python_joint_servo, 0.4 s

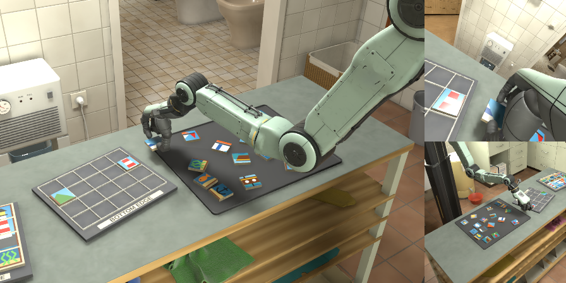R joints 10 20 78 -4 -60 18, 721 -97 48, 5 11 -99, 91 -41 0, 25, tips 22 26 129, 22 87 131, 8 53 80, -14 49 72. Torso joints 742. Base. Camera -22 860 891, 41 -71 -57, -85 -52 4
arm.servo_j([0.172, 0.344, 1.354, -0.067, -1.042, 0.306])
arm.gripper.move(0.025)
arm.move_thumb(0.022, 0.026, 0.129)
arm.move_index(0.022, 0.087, 0.131)
arm.move_middle(0.008, 0.053, 0.080)
arm.move_ring(-0.014, 0.049, 0.072)
torso.move(0.742)
base.move(0.000, 0.000, 0.000)

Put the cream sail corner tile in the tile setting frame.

arm.servo_j([0.032, 0.391, 1.279, -0.093, -1.017, 0.357])
arm.gripper.move(0.010)
arm.move_thumb(0.022, 0.035, 0.127)
arm.move_index(0.023, 0.078, 0.128)
arm.move_middle(0.008, 0.054, 0.076)
arm.move_ring(-0.014, 0.050, 0.069)
